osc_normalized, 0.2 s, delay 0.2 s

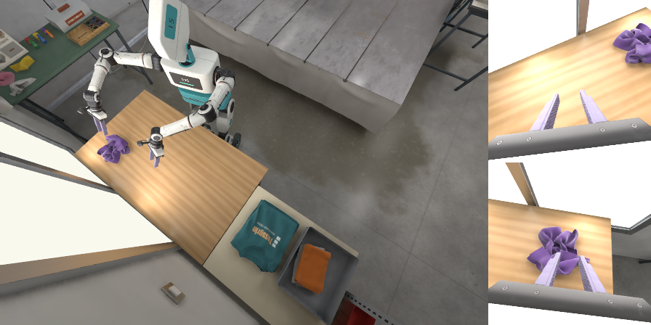R 562 -513 149, 49 -14 -86, -28 -96 -1, 46. L 651 -73 136, 43 -31 -85, -58 -82 0, 52. Base. Camera 857 644 1241, -32 -13 -94, -31 95 -3

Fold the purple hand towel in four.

[0.126, -0.074, -0.053, -0.011, -0.021, 0.001, 0.32, 0.000, 0.000, 0.000, 0.000, 0.000, 0.000, 0.18, 0.000, 0.000, 0.000]
